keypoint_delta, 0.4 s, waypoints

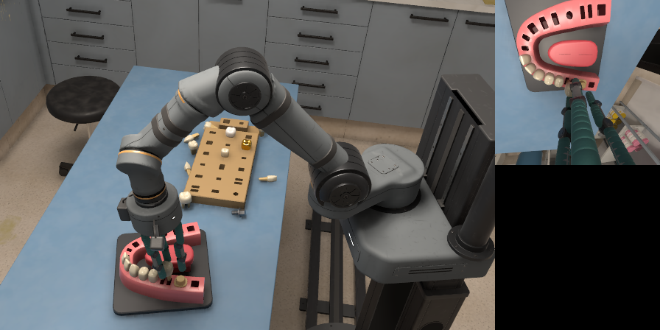R -119 909 742, 14 99 -1, 60 -7 79, 35. Base. Camera 1869, 3 64 77, 100 -5 0

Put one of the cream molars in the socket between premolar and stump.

R500504500502500503497501496
